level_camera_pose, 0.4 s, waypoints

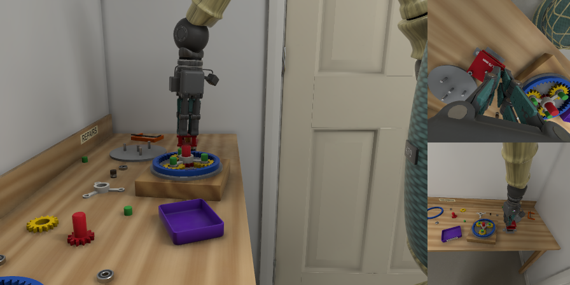R -68 201 923, -5 100 -3, 32 -1 -95, 7. Camera 295, 0 25 97, 100 0 0
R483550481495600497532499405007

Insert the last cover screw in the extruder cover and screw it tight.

R483550483494600501480500402000
